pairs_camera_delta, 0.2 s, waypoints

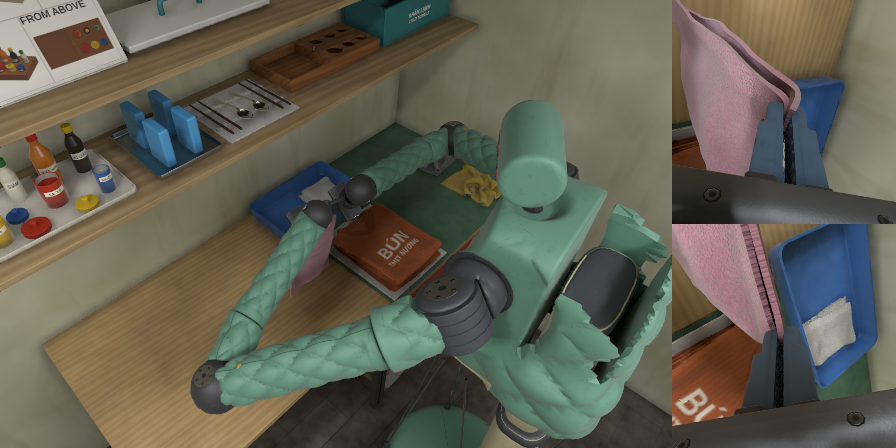R -8 -44 1602, -38 26 89, -52 -85 3, 3. L -132 31 1527, -38 26 89, -53 -85 2, 4. Base. Camera 1440, 0 -71 -71

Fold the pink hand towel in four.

R: position x=+0 y=+1 z=-3 rotation rx=+0.4 ry=+0.1 rz=-0.1 grip=-3 | L: position x=-1 y=+2 z=-3 rotation rx=+0.2 ry=-0.1 rz=-0.1 grip=-3 | base forward=+3 left=-5 turn_left=-0.4
